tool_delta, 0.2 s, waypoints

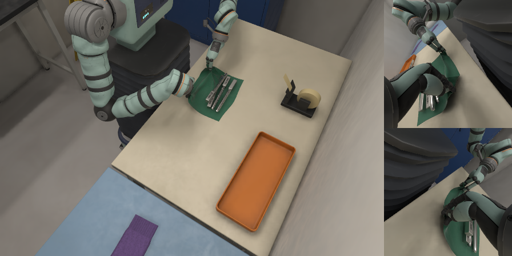R -28 847 680, -6 100 4, 49 0 87, 0, tips 12 50 99, 19 46 104, 4 28 99. L 65 848 826, -9 100 3, 32 0 95, 0, tips 10 -44 101, 17 -32 102, 3 -45 109. Base. Camera 883, -1 85 52, 100 1 0

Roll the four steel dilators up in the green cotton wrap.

R509500512500495500500t507525480i498476485m500498498 L508503511500493500500t504488495i500506497m501515493 B500500500
